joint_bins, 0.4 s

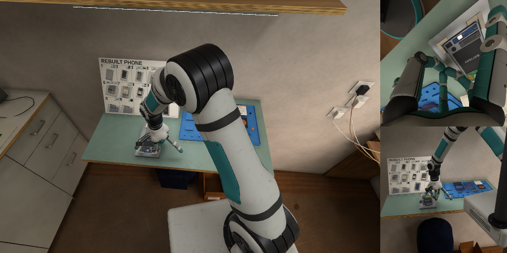R joints -27 37 107 -1 36 43, 516 234 44, 0 -1 -100, 97 -26 0, 5, tips 0 -10 133, 106 -34 135, 7 8 133, -7 9 133, -106 -34 135. Torso joints 818. Base. Camera 16 176 817, 60 -11 -79, -17 -99 0

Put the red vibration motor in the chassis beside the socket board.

117 139 117 128 128 139 2 128 128 128 128 128 128 128 128 128 128 128 128 128 128 128 128 128 128 128
